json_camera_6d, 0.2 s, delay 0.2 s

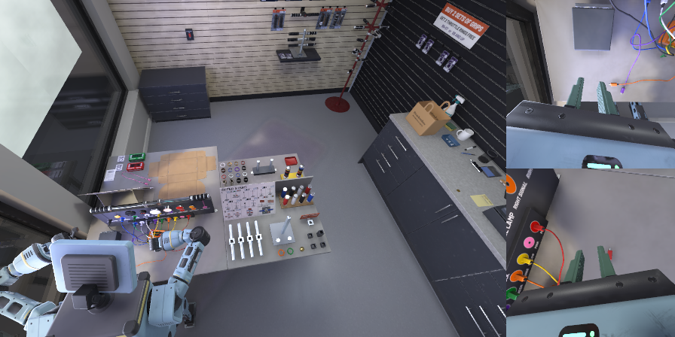R -511 498 1492, 46 15 88, 61 67 -43, 26. L -1028 497 1312, -3 50 86, 100 5 0, 26. Base. Camera 1642, 3 -57 -82
{"right": {"position": [-0.511, 0.498, 1.492], "rotation": [0.653, -0.726, -0.214, 0.605, 0.671, -0.429], "gripper": 0.026}, "left": {"position": [-1.028, 0.497, 1.312], "rotation": [0.044, -0.864, 0.502, 0.999, 0.053, 0.003], "gripper": 0.026}, "base": [0.000, 0.000, 0.000]}

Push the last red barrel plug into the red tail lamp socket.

{"right": {"position": [-0.510, 0.542, 1.484], "rotation": [0.771, -0.544, -0.331, 0.324, 0.783, -0.532], "gripper": 0.026}, "left": {"position": [-1.028, 0.497, 1.312], "rotation": [0.043, -0.864, 0.502, 0.999, 0.051, 0.003], "gripper": 0.026}, "base": [0.000, 0.000, 0.000]}
